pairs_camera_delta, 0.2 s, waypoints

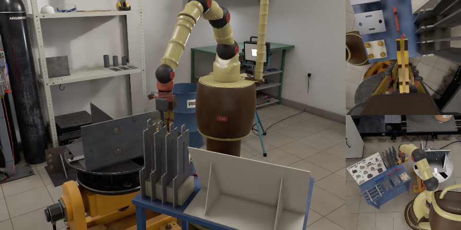R -30 84 1481, 2 94 34, -53 29 -80, 29. Base. Camera 1439, -1 -94 -34

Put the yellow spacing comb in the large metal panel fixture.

position x=-49 y=-41 z=+17 rotation rx=+0.4 ry=+4.2 rz=+1.6 grip=-28 | base forward=+0 left=+0 turn_left=+0.0
